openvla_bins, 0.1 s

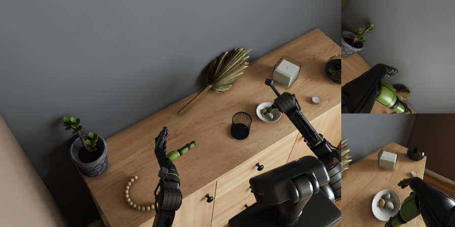R 450 -29 1808, -27 36 89, 78 -46 42, 96, tips 15 -12 123, 23 105 124, 6 105 125, -10 40 66, -21 39 60. L 26 80 1418, 58 -69 42, 79 36 -50, 96, tips 15 12 123, 21 -106 124, 4 -106 125, -13 -107 122, -28 -104 102. Camera 2373, -3 -57 -82

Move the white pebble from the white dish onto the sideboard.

127 128 129 123 129 131 196 128 132 128 128 124 128 128 127 128 128 128 128 128 128 128 128 128 128 128 128 128 255 128 128 128 128 128 128 128 128 128 128 128 128 128 128 128
